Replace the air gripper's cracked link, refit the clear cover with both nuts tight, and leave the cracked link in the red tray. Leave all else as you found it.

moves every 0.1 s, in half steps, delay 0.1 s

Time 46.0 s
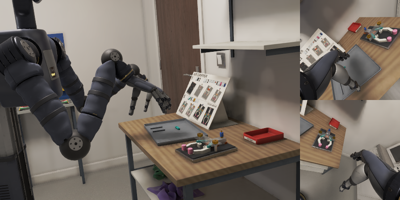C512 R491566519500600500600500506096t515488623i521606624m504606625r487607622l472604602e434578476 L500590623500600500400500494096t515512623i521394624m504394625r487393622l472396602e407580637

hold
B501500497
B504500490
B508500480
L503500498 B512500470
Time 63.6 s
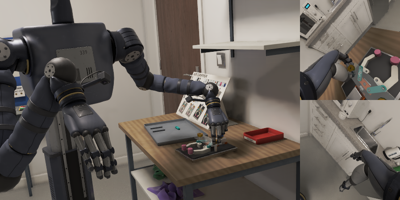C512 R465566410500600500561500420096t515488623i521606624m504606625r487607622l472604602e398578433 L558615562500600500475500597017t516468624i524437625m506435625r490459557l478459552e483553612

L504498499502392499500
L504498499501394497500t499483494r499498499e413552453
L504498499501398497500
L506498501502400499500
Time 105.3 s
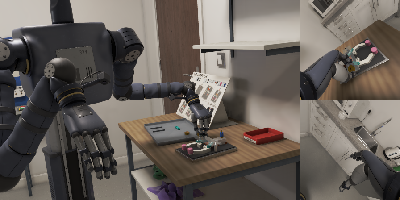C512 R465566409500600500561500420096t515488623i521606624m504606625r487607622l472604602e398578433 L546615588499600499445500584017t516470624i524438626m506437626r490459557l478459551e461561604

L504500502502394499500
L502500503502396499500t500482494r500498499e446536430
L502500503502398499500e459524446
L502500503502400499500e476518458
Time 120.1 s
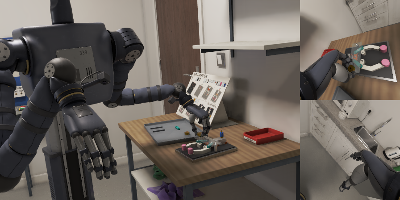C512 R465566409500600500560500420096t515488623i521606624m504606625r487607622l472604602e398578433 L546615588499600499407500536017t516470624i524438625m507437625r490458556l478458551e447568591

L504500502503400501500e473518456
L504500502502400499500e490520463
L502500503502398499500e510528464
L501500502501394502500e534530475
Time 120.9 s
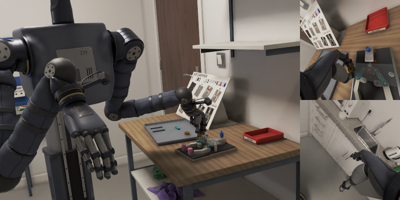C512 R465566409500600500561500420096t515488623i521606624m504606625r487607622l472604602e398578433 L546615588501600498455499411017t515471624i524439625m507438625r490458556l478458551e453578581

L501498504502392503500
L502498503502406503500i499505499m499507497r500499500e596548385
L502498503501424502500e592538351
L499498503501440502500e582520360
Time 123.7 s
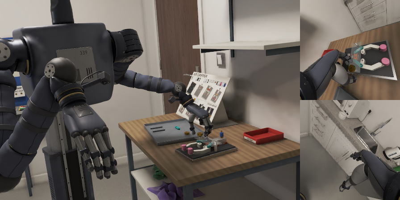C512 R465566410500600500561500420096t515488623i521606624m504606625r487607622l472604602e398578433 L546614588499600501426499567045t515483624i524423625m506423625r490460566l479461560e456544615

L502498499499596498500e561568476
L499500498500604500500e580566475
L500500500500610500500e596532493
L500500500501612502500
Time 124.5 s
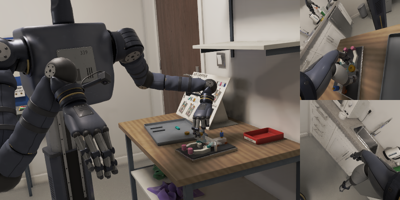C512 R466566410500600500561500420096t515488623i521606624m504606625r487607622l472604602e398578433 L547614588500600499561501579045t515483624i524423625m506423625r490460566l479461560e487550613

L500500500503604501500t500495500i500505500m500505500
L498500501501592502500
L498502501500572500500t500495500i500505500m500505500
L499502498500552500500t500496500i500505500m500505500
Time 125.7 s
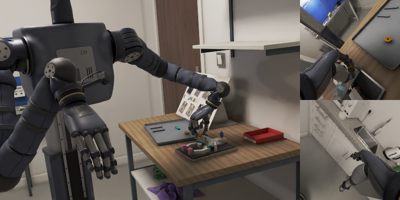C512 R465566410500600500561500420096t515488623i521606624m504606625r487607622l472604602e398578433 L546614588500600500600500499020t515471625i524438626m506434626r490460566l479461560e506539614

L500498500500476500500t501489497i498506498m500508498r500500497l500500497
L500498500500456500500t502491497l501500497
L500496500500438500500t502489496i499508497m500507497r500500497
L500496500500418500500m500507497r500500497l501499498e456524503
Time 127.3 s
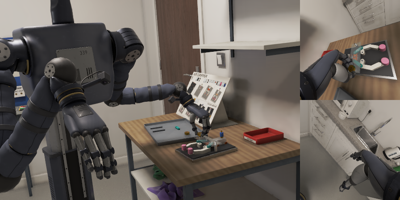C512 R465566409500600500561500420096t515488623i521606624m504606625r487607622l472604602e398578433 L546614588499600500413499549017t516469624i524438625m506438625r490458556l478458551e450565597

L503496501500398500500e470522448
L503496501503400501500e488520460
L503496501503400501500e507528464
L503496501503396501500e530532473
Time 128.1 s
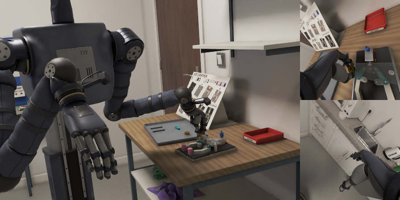C512 R465566410500600500561500420096t515488623i521606624m504606625r487607622l472604602e398578433 L546614588501600499461499408017t515471624i524440625m506438625r490458556l478458551e457580577

L502496503502388503500
L503494505502394503500t503481494m500505498e616544378
L502496503501410502500e612530347
L499496503499426503500e603508356
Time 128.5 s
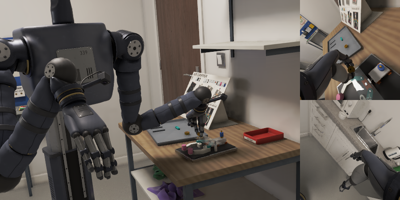C512 R465566409500600500561500420096t515488623i521606624m504606625r487607622l472604602e398578433 L547614588501600499536499407017t512471624i523441625m506438625r490457556l478458551e479590551

L498498501501444504500e586492399
L500500500501458504500e563488436
L500500500501472502500t504485496i499506498m500505498e542490462
L500500500501484502500t504486496
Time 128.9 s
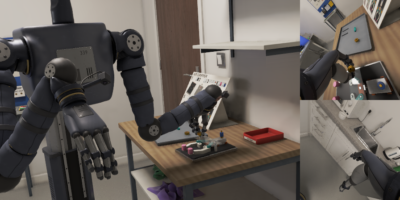C512 R466566409500600500561500420096t515488623i521606624m504606625r487607622l472604602e398578433 L546614588500600499564499423017t514471624i524440625m506437625r490457556l478458551e493588534

Lt504484495i499507497
L501498502t504482495i498508497m500506498
hold
Lt504482494
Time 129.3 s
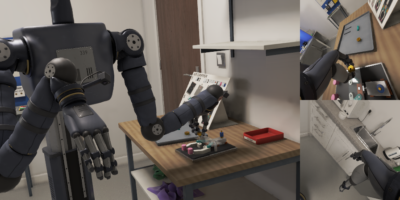C512 R465566409500600500561500420096t515488623i521606624m504606625r487607622l472604602e398578433 L546614588500600500567500426017t515470624i524439625m506438625r490457556l478458551e494588534

L501498502
L501490502e509496492
L501482502e513494487
L501478502e514494485
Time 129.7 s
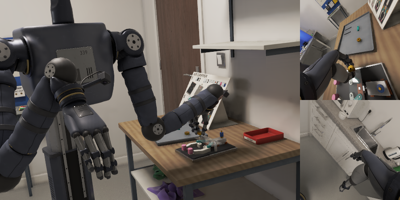C512 R465566409500600500561500420096t515488623i521606624m504606625r487607622l472604602e398578433 L546613588500600500567500425017t516470624i524439625m506438625r490457556l478458551e495588533

L500480500t501487496i499508497m500505498e514496488
L500486500t500489497m500504498e509498492
Le503498498
Li498507498
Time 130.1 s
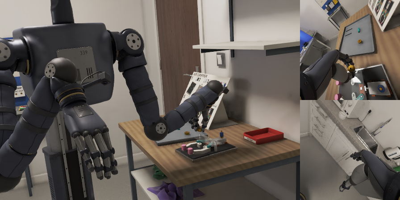C512 R465566410500600500561500420096t515488623i521606624m504606625r487607622l472604602e398578433 L546609588500600500566500425017t516470624i525438625m506437625r490457556l478458551e497587530

hold
L498496501
L492484510500504500500e504498492
L481478525500510500500e504498485
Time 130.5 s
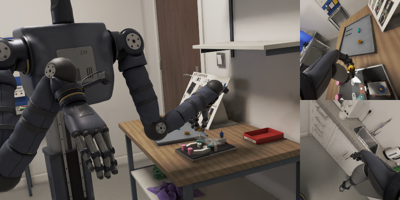C512 R466566410500600500561500420096t515488623i521606624m504606625r487607622l472604602e398578433 L546609589499600500566500425017t515470624i524438625m506437625r490457556l478458551e497587530

L459486550500518500500e494498480
L439494575500526500500e485500481
L430498586500532500500t501487496i498508497e478504496
L427500588502534499500t501485496i498509497m500506498e460514522
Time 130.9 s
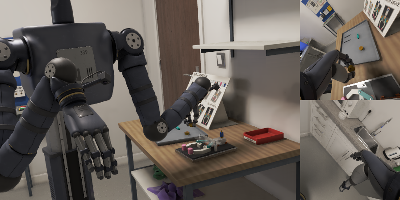C512 R466566409500600500561500420096t515488623i521606624m504606625r487607622l472604602e398578433 L537606601500600499554499416017t515470624i524438625m506437625r490457556l478458551e497586527

L427502588503534501500t502483495i498510497m500507498
L428508587501532502500
L437524579500528500500e468506524
L449544564502524499500e499498491
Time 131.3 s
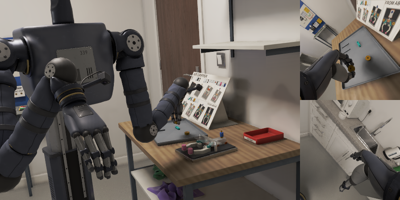C512 R465566410500600500561500420096t515488623i521606624m504606625r487607622l472604602e398578433 L521608620499600499531499405017t515469624i524438625m506437625r490457556l478458551e487589535

L468566538502516499500e515496473
L483574518e522494468
L495566503501502502500e524492472
L500550500e511496481
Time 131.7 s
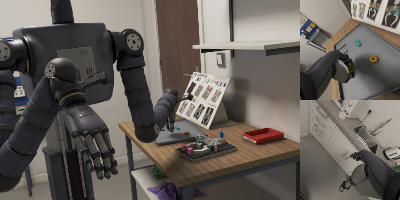C512 R466566409500600500561500420096t515488623i521606624m504606625r487607622l472604602e398578433 L515621628500600499522499402017t515469624i524438625m506437625r490457556l478458551e488589532

L502530499t501485496e500498490
L502516499t501490497i498508497m500505498e498500494
hold
Lt501489497
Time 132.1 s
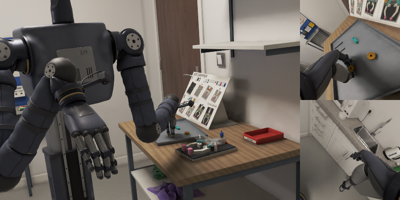C512 R465566410500600500561500420096t515488623i521606624m504606625r487607622l472604602e398578433 L515627628499600500522500402017t515470624i524438625m506437625r490457556l478458551e490588530

Li499507498
hold
Lt501492498i499504499m500503499
Lt500498500i499501500m500501500
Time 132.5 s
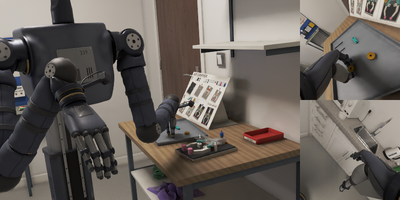C512 R465566410500600500561500420096t515488623i521606624m504606625r487607622l472604602e398578433 L515627628499600500522500402017t515470624i525438625m506437625r490457556l478458551e490588530

Lt500501500i499499500m500499500
Lt500502500i500498500m500498500
Lt500503500i500497500m500496500
Lt500505500i500494500m500494500r500501501l500500501
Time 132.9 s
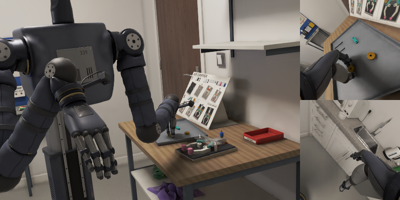C512 R465566410500600500561500420096t515488623i521606624m504606625r487607622l472604602e398578433 L515627627499600500522500402022t515472624i524436625m506435626r490457556l478458551e490588530

Lt500510500i500488500m500489500r500502504l501502503
Lr500501504l500501503
Lr500501507l501502505
Ll500500503
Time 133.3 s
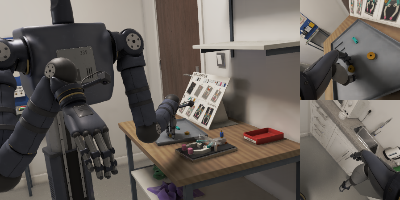C512 R465566410500600500561500420096t515488623i521606624m504606625r487607622l472604602e398578433 L515627627499600500522500402043t515482624i524424626m506424626r490459561l478460555e490588530

Lr500500503l500500503
Lr500500502l500500502
Lr500500502
hold
Ll501500501
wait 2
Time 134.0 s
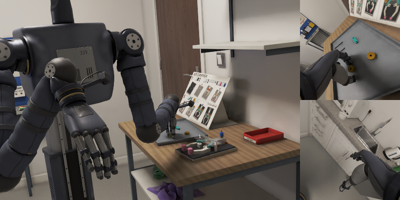C512 R465566410500600500561500420096t515488623i521606624m504606625r487607622l472604602e398578433 L515627627499600500522500402044t515483624i524424625m506424626r490459566l479460559e490588530

L500492500l500501501
L500482500
L500464500
L499448498
L506432494500506500500
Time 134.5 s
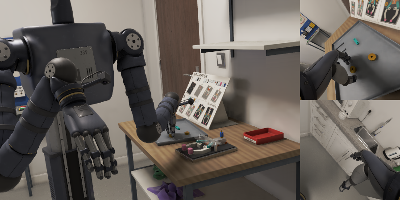C512 R465566410500600500561500420096t515488623i521606624m504606625r487607622l472604602e398578433 L515623627499600500522500402044t515483624i524424625m506424626r490459566l478461560e491588530

L513426484500516500500t500504500i500496500m500496500
L533444456499538498500t500512500i500488500m500488500e497496478
L552468431499560498500t500513500i500487500m500487500e502488443
L564486413500574500500e515478422
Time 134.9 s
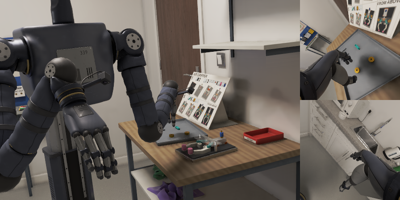C512 R465566410500600500561500420096t515488623i521606624m504606625r487607622l472604602e398578433 L519609623500600500507500400053t515487624i524419626m506419626r490459566l478461560e491588529

L570494407500580500500e521472421
L570498407500580500500e523468427
L569500410500580500500e526466439
L568500411500580500500e533466449
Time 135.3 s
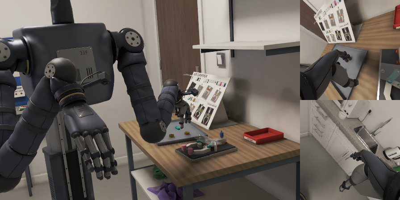C512 R465566409500600500561500420096t515488623i521606624m504606625r487607622l472604602e398578433 L535607601500600500446500416071t515496624i524410626m506410626r490459566l478461560e497580509

L564500416500576500500e540466459
L552500434500560500500e534472472
L536500454497540499500e526480485
L518500476497520499500e514490495
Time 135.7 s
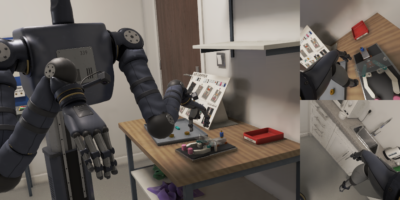C512 R465566409500600500561500420096t515488623i521606624m504606625r487607622l472604602e398578433 L547607586500600501414500449071t515496624i524410626m506410626r490459566l478461560e502575502

Le504498499
L498500501500502500500
hold
hold
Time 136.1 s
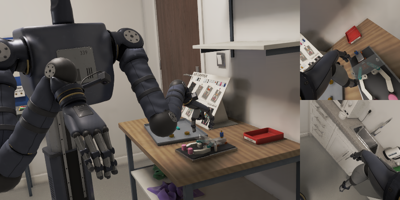C512 R465566410500600500561500420096t515488623i521606624m504606625r487607622l472604602e398578433 L549607583500600500409500458071t515496624i524410626m506410626r490459566l478461560e504574502

hold
hold
L500518500t500499500i499501500m500501500e509490492
L501536497e516482484
L501544497500502500500e519480485
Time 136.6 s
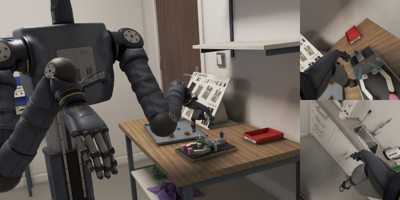C512 R465566410500600500561500420096t515488623i521606624m504606625r487607622l472604602e398578433 L549609583500600500409500458071t515496624i524411625m506410626r490459566l478461560e506572500

L499542498t500495500i500504500m500504500e519482489
L500532500t500494500i500504500m500505500e518486490
L498522501i500504500m500505500e513492494
Lt500495500i500504500m500505500e508494497
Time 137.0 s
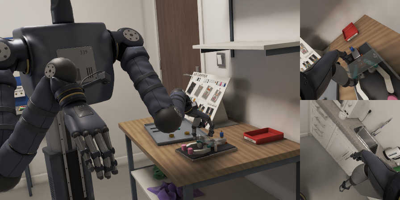C512 R465566410500600500561500420096t515488623i521606624m504606625r487607622l472604602e398578433 L549617582500600500409500459062t515491624i523414625m506415626r490459566l478461560e509569499

L500502500t500495500i500505500m500505500
Li500505500m500505500
Lt500496500i500505500m500505500
Lt500496500i500505500m500506500
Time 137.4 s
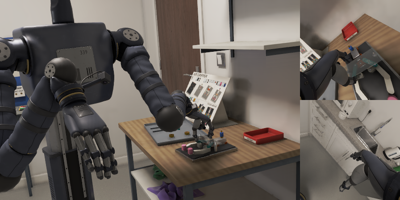C512 R465566410500600500561500420096t515488623i521606624m504606625r487607622l472604602e398578433 L549618582500600500409500459052t515487624i523419626m506420626r490459566l478461560e510569499

Lt500501500i500505500m500501500
Lt500496500i500501500m500502499
Lt501487498i500504499m500505498r500500498l501499498
Lt501479497i500507499m500509498r500500497
Lt501479497i499509499m500510498l501499497
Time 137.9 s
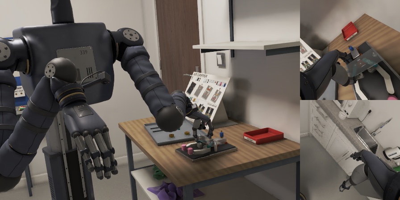C512 R465566410500600500561500420096t515488623i521606624m504606625r487607622l472604602e398578433 L549618582500600500409500459048t515485624i524422625m506422625r490459565l479461559e510569499

L500498500t501479496i499511498m500511497r500500497
L500490500m500512497r500500497l501500498e511494498
L500482500l500500498e523484494
L500476500r500500497l500500498e533478495
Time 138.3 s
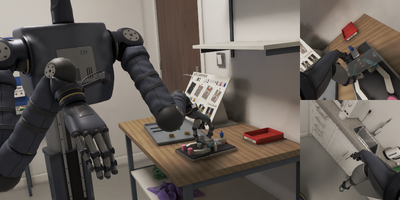C512 R465566410500600500561500420096t515488623i521606624m504606625r487607622l472604602e398578433 L549617582500600500409500459047t515484624i524423625m507423625r490459562l479460556e510568499

L500470500e527480497
L500464500i499510499r500499497l500499498e518486498
L498464501e514490500
L500476500
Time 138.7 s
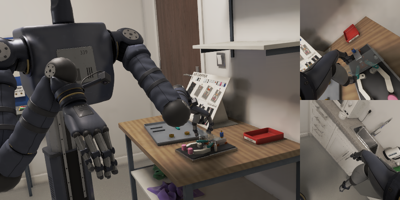C512 R466566410500600500561500420096t515488623i521606624m504606625r487607622l472604602e398578433 L549611582500600500409500459047t515485624i524423625m507423625r490459559l479460554e516564498

Lr500499498l500499498
hold
hold
L483496521500482500500
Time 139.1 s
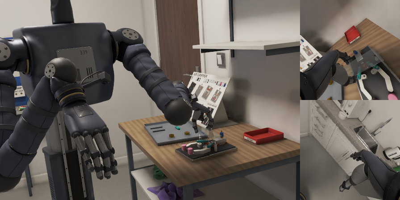C512 R465566410500600500561500420096t515488623i521606624m504606625r487607622l472604602e398578433 L549608582500600500409500459047t515485624i524423626m507423625r490458556l478458551e517564498

L466494547500462500500
L450496570500440500500
L437498589500424500500e561472533
L429500599500416500500e577464549
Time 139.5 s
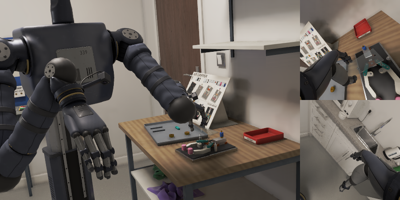C512 R465566409500600500561500420096t515488623i521606624m504606625r487607622l472604602e398578433 L543607591500600500423500436047t515485624i524423626m507423625r490458556l478458551e521562500

L429500601500414500500e582460565
L429500601501412502500
L429500599501414502500
L437506586501426502500
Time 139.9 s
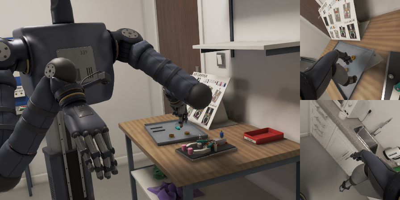C512 R465566410500600500561500420096t515488623i521606624m504606625r487607622l472604602e398578433 L528607613501600499476499403047t515485624i524423626m507423625r490458556l478458551e539554514

L450514570501442502500
L470526542501464502500
L488532518501484502500
L498522504
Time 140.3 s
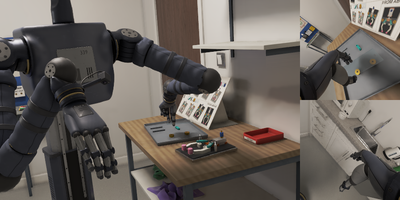C512 R466566410500600500561500420096t515488623i521606624m504606625r487607622l472604602e398578433 L517611628501600499519499402047t515485624i524423626m507423625r490458556l478458551e549546532

L500508500
hold
Lt502479496m499511498r500499500
hold
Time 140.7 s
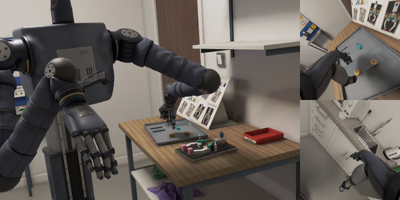C512 R465566410500600500561500420096t515488623i521606624m504606625r487607622l472604602e398578433 L517614628500600500521500402047t515485624i524423626m507423625r490458556l478458551e549547533

hold
hold
L499518498501498494500
L499536498503496491500
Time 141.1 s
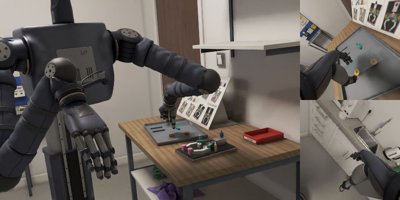C512 R465566410500600500561500420096t515488623i521606624m504606625r487607622l472604602e398578433 L517614628500600500521500402047t516485624i523423626m506423626r490457556l478458551e549547533

L500544500503498491500
L500540500e464550483
L500530500e461552478
L499520498e473534485
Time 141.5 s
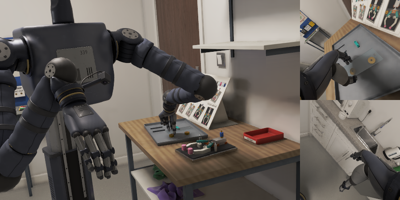C512 R466566410500600500561500420096t515488623i521606624m504606625r487607622l472604602e398578433 L517623628505600501522500403047t516485624i523423626m506423626r490457556l478458551e542557530

L499510498502498499500e488514493
hold
L500500500500500500500
hold
